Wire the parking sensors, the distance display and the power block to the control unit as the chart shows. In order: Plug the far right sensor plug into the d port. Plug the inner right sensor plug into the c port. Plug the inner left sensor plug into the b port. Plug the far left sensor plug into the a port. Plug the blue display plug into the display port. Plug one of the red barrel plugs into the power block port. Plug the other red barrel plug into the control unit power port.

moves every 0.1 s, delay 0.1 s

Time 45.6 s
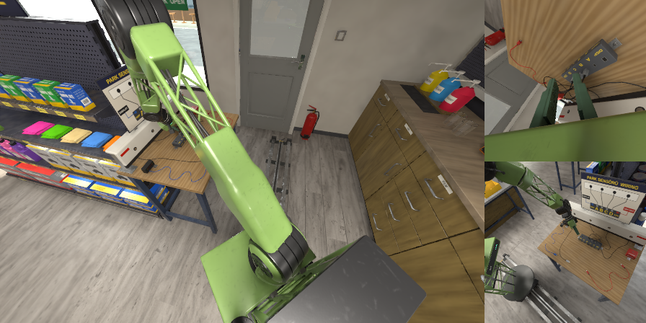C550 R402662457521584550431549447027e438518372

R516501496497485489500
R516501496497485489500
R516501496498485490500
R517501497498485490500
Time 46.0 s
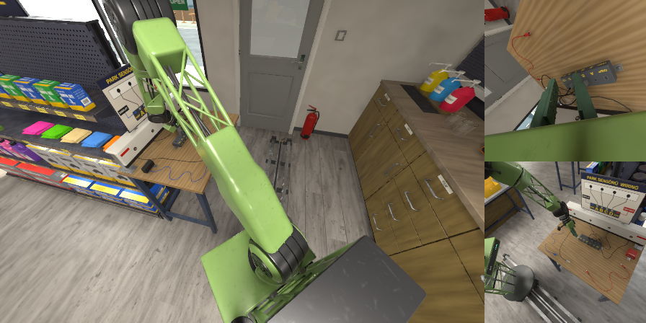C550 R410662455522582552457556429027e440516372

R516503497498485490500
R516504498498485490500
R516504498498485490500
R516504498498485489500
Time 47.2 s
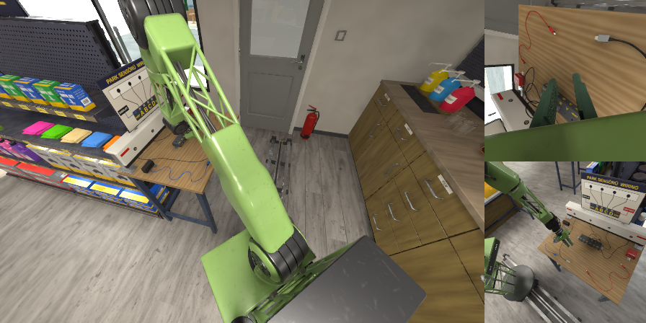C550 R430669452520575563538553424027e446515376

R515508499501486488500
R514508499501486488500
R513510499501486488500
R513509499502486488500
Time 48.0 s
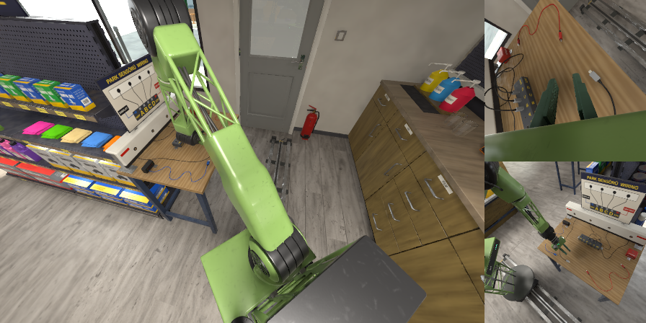C550 R442677451516565574584530456027e447523385

R511511500503487487500
R510511500503487487500
R510513500504488487500
R508514500504488487500
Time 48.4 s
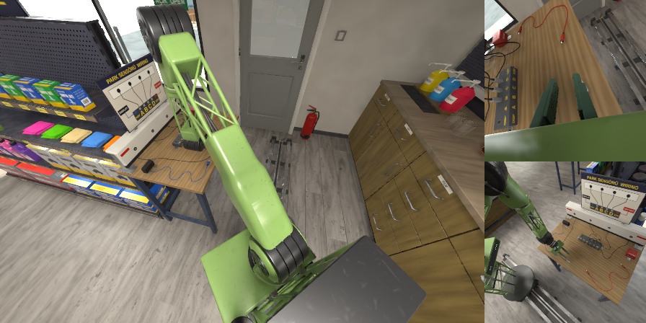C550 R446681451513559579595515473027e445530391

R506513500504490489500
R505512500503492491500
R504514500502495494500
R503514500
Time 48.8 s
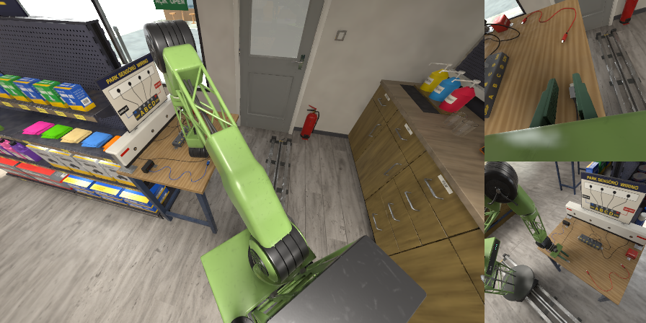C550 R449688451510553584599500487027e443539397

R502510500
R500506500
R500502500
hold
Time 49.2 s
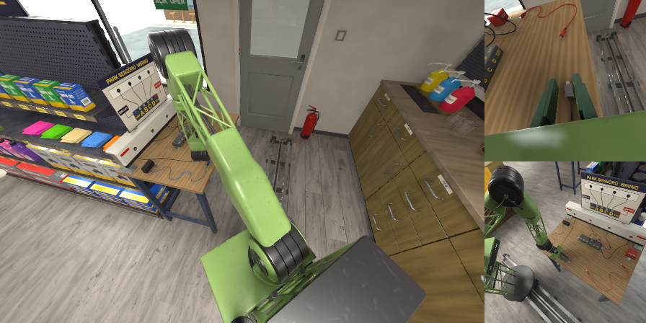C550 R449691451510553584599500487027e442542399

hold
R500507500
R500515500
R499517500500500499500
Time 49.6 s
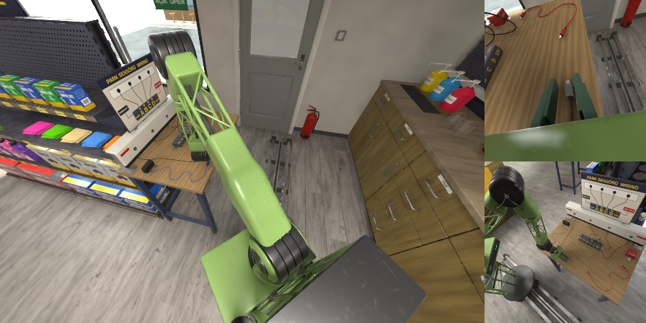C549 R449693451510553584599500487027e441545400

R500513499
R500507499
R500504500
hold
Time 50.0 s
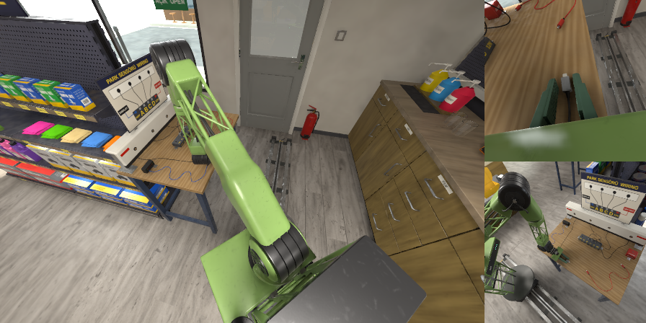C550 R449698451511553584599500487027e440549402

hold
R500500500500500500473
hold
hold
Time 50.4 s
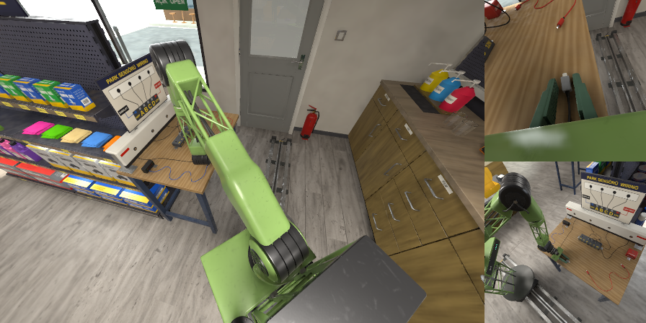C550 R449699451511553584599500487018e440549402

hold
hold
hold
hold
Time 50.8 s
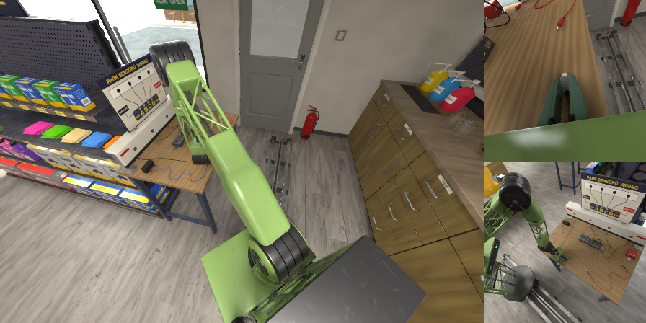C550 R449699451511553584599500487014e440549402

hold
R499491501500501502500
R498482501499502504500
R496478500497504508500
R494477501496507511500
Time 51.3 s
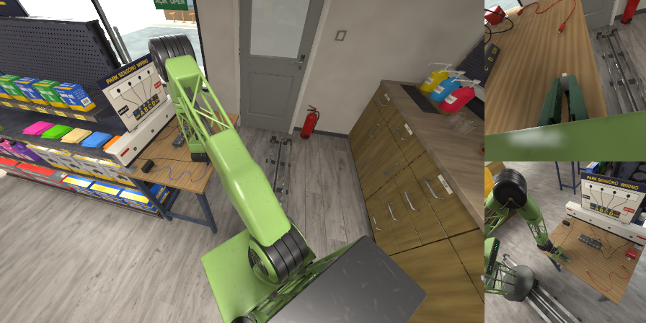C550 R448692451510555583599506484014e442542398

R491476502496509513500
R489476502495510514500
R487476503495510515500
R487476503495511515500
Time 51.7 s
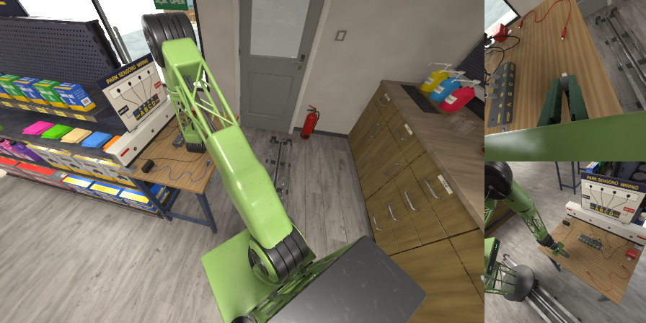C550 R444682452509563577592525469014e447527390

R485477504495512514500
R483479504496512514500
R483479504496512514500
R482479504496512513500
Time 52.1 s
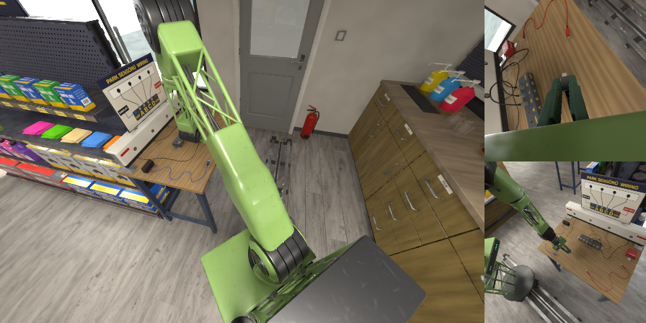C550 R436670455509570571574543448014e450517381

R481479504496512513500
R480480505496513513500
R481481505496513513500
R480482505497513513500
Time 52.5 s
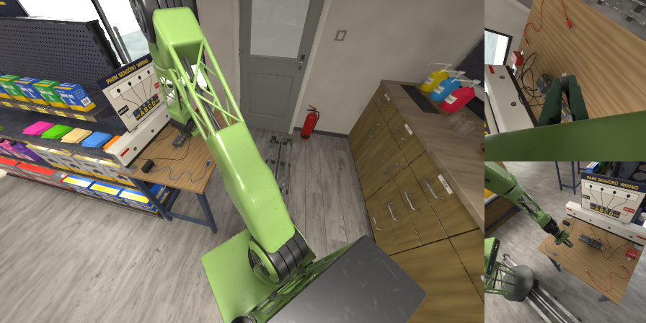C550 R427662457508576565553552433014e452511375

R479482506497514512500
R478483506497514511500
R477484505497514511500
R477484505498514512500
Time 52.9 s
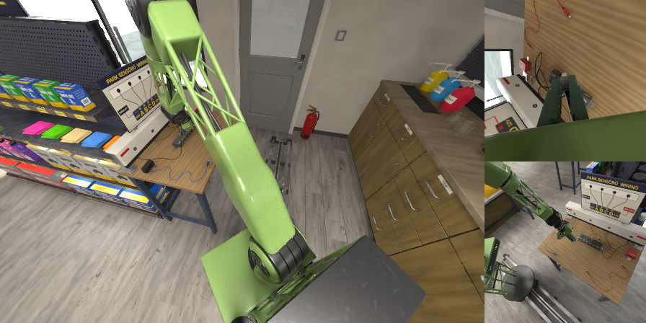C550 R418655459508579560530556423014e452508371

R477484506498515512500
R477485507498515511500
R475487507498515510500
R474488506498515510500
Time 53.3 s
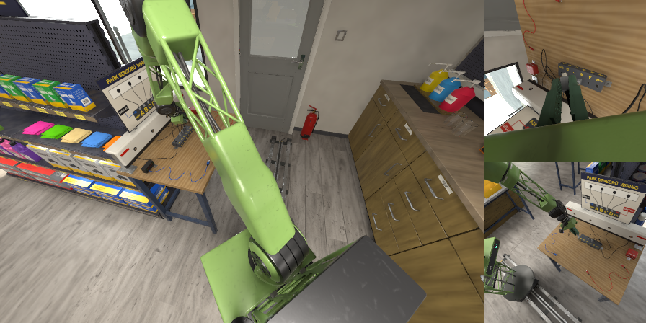C550 R408649462508582556501556417014e449507369

R474488506498515511500
R475489507499515511500
R474491508499516510500
R473493507499516509500
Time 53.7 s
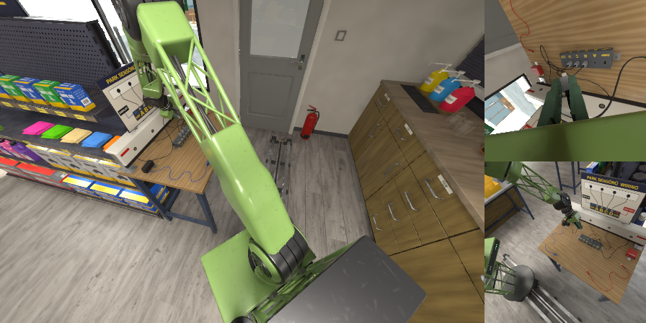C550 R396644465507585552472552419014e446510369

R473494507499516509500
R473495507500516509500
R472499508500516509500
R472502507500516510500
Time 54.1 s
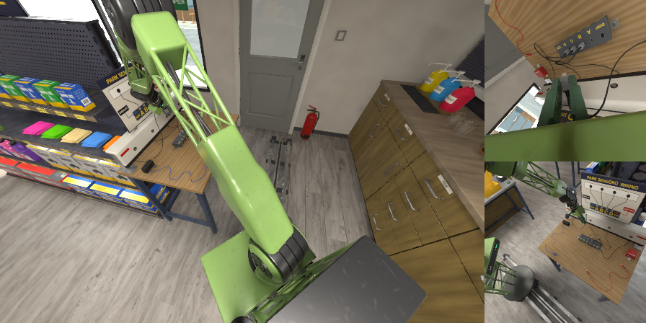C550 R384642468508587549446546429014e439515370

R473506507501516509500
R474509507501516509500
R477516506501516509500
R483520505501516509500
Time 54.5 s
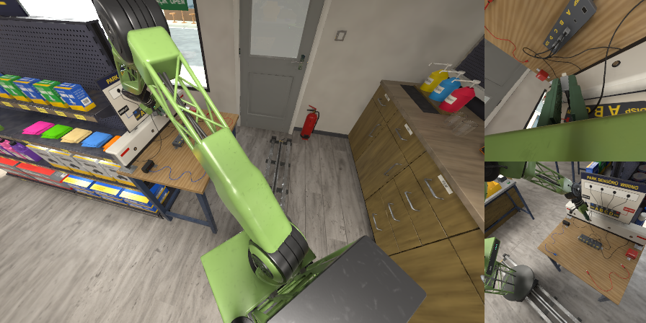C550 R371648471509587548422536449014e432523373

R489524503501517509500
R495527502501517508500
R501528500502516508500
R506528498502516508500
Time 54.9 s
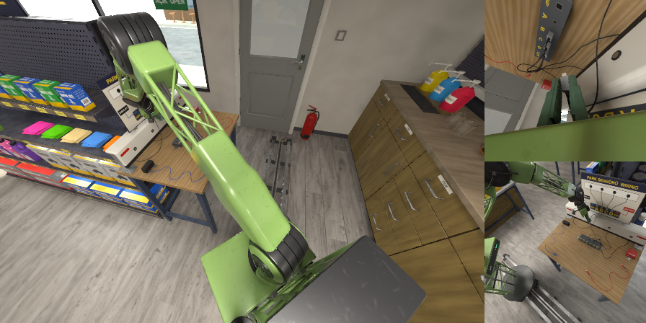C550 R370658472510587547409527469014e427531377

R510527497502516509500
R513526497502517508500
R515524497503517508500
R516524496503516508500
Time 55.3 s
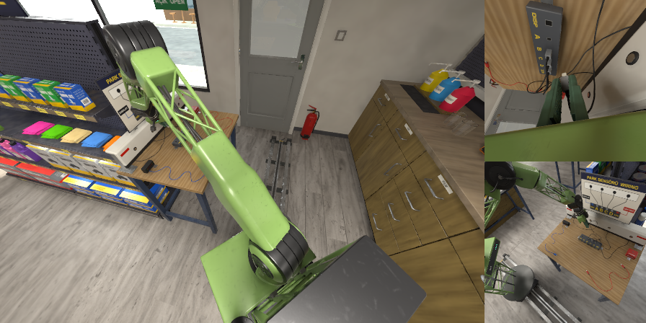C550 R376671470511587548401514498014e426535380

R517524496503516508500
R517523496503516508500
R515522497503514507500
R512520497503511505500
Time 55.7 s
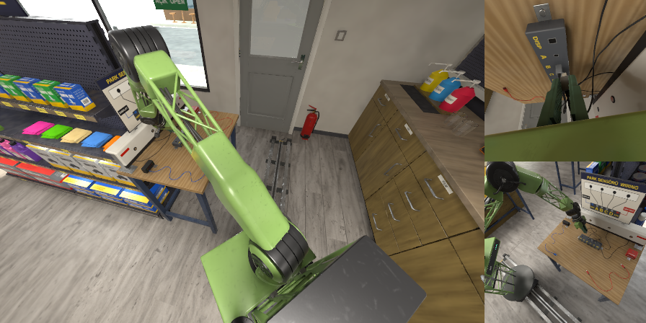C550 R383681469512586550402502520014e426538382

R507518498502507503500
R503515499
R502510500
R501505500
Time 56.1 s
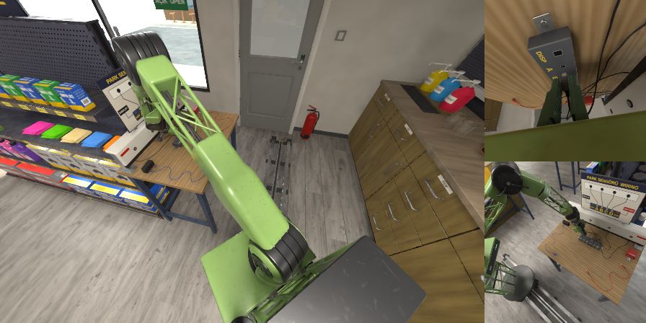C550 R384687468513585550403500525014e425541384

hold
hold
R499500500
hold
R500501500500501500500
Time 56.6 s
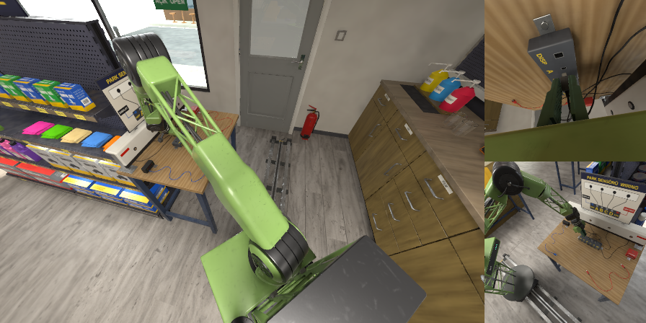C550 R384687468513585550403500524014e425542384

hold
R500500500
hold
R500500500
R500503500500500501500
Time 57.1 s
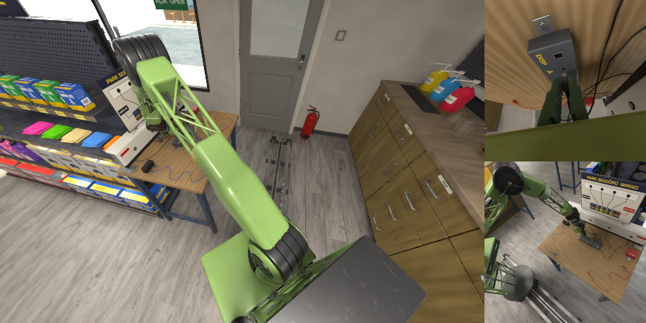C550 R384687468513585550403500525014e425542384

R500506500
R500507501
R500507501
R500507500
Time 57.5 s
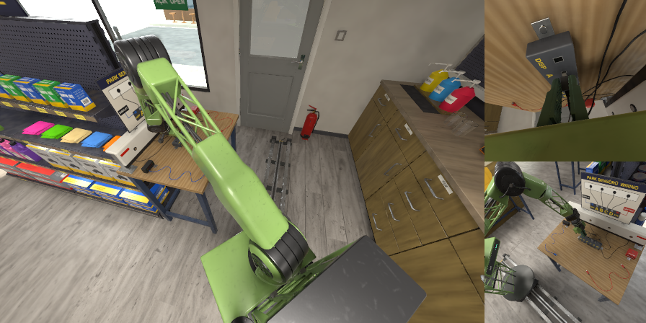C550 R384690468512586550403499525014e424544385

R500508500
R500509500
R500510500
hold
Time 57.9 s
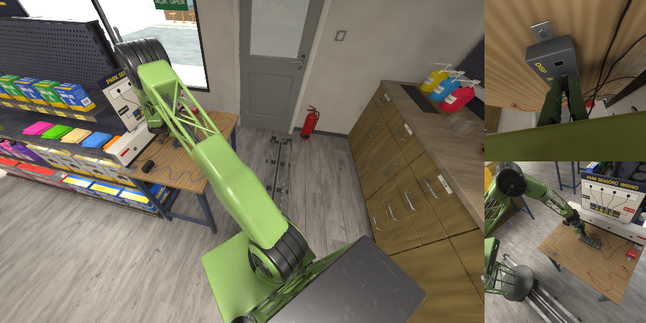C549 R384692469513585551403499525014e423545386

hold
R500502500500499500500
R500500500501499500500
R500499500
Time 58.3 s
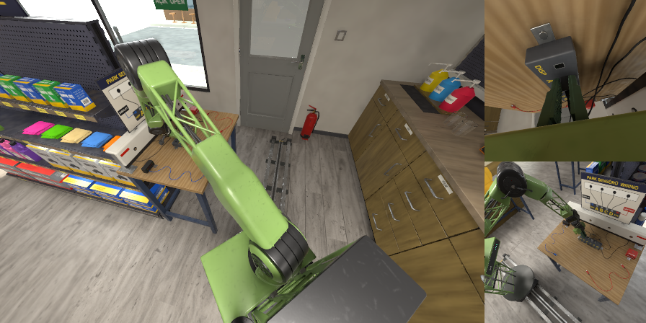C550 R384692468512585552403499525014e423545386

R500498500
hold
hold
R500498499500501500513
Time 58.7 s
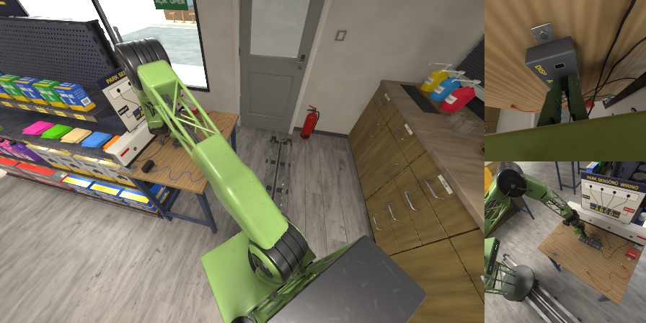C550 R384692468512585552403499525014e423545386

R500499499
hold
hold
hold
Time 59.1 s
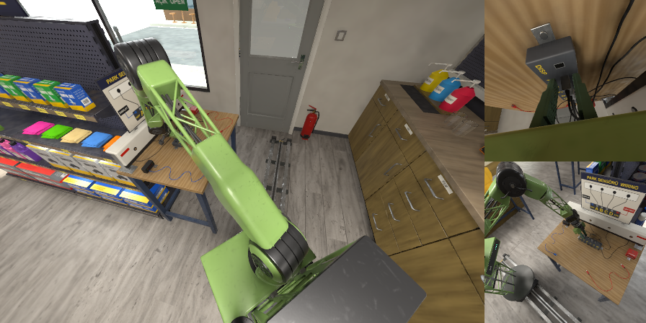C550 R384692468513585552403499525027e423545386

hold
R499493496
R498484490
R498473484
R498468481500499500500
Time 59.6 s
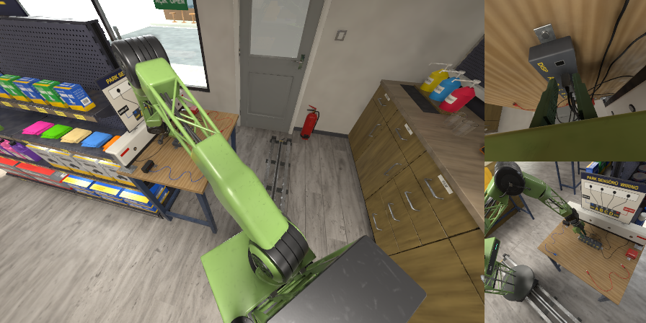C550 R384685464512585552403499525027e424539381

R499467480499494497500
R501471481497490494500
R503479485496487493500
R504484489496485492500
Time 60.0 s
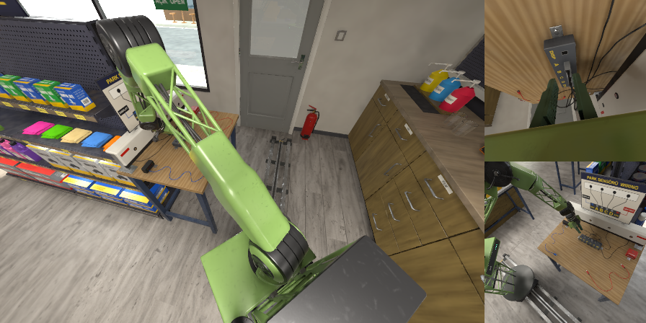C550 R384673457512585551401505514027e428528374

R506487490497484492500
R507488489497484492500
R508489489497484492500
R509490489497484492500
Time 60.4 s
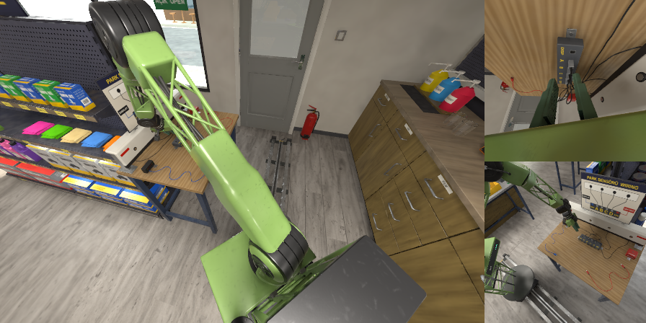C550 R387667451509587549403519486027e431521370

R510491489498484492500
R511492489498484491500
R511494489498485491500
R513496489498485492500
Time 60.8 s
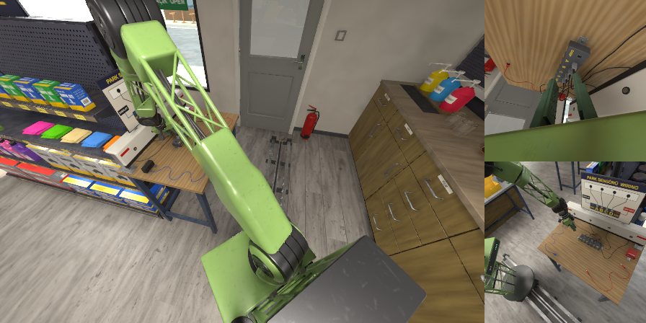C550 R392664446509587549413530462027e435516367

R514495490499484492500
R514496490499484491500
R513499490499484491500
R514499490499484492500
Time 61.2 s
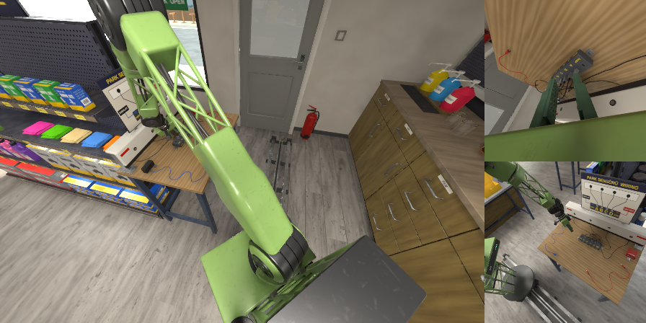C550 R397662442508587549427539444027e438511364

R515499490499484492500
R515500491500484491500
R514502491500485491500
R514502491500485491500
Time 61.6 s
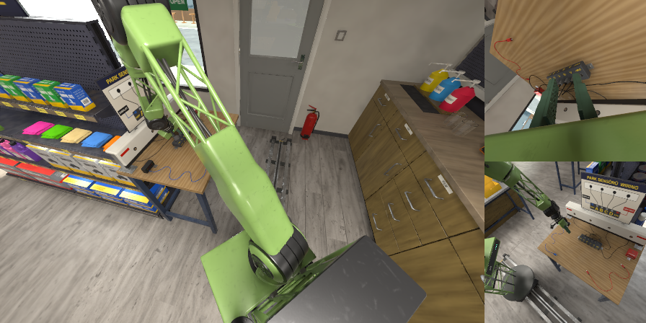C550 R403662438507586551449547428027e441508363

R514502492501485491500
R515503492501485490500
R515503492501484490500
R515504492501485490500
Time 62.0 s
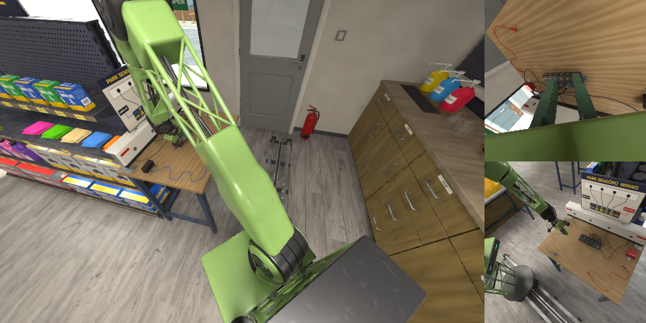C550 R411663434507584554478554418027e443507362

R515505492501485490500
R514505492502485490500
R514505493502486490500
R514506493502486490500
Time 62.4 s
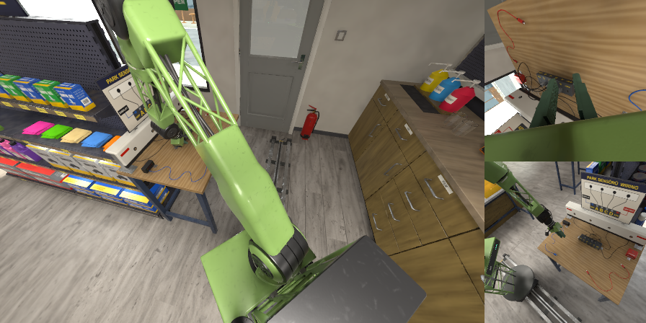C550 R416665431507582557503557418027e443507362

R514506493502485489500
R514506493502486489500
R514507494503486489500
R514507495503486489500
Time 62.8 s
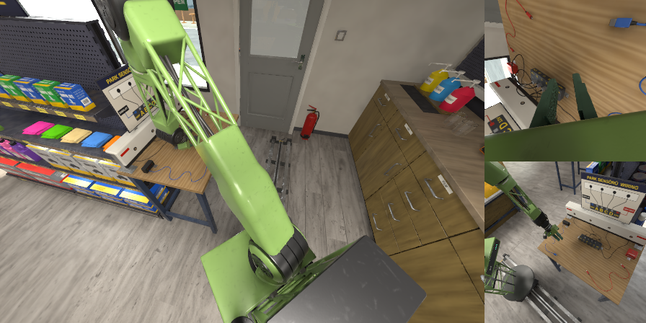C550 R423668427507578562534556425027e443508363

R514507494503487488500
R513507493503487488500
R512508494503487488500
R513509495503487488500
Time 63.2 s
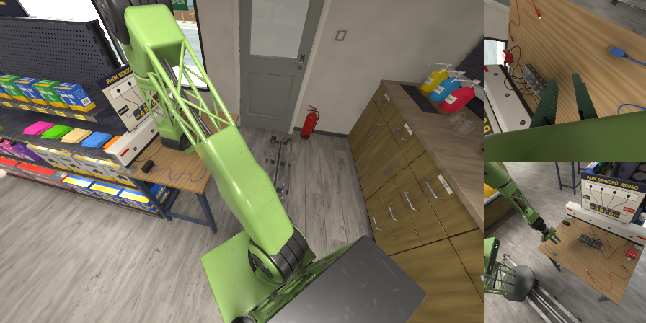C550 R428671425507575566555552435027e441511366

R513509495504487488500
R513509495504488487500
R512509495504488487500
R511510495504489487500
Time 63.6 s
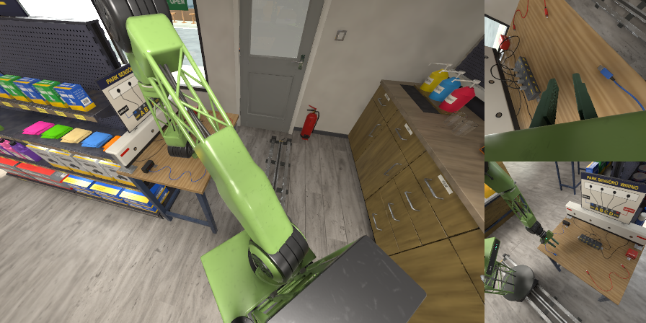C550 R434675423508570571576542451027e437516370

R511510495504489486500
R510510496504489486500
R510510496504489486500
R510511496505490486500
